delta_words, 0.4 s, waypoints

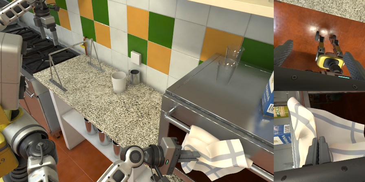R 188 570 405, 96 23 17, -19 96 -22, 2. L -435 432 993, 0 100 0, 74 0 -68, 110. Camera 1872, 0 61 80, 100 -1 0

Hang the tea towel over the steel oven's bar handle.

R right 9 down 21 away 10 tipnear 2 tipleft 2 open 2 L right 0
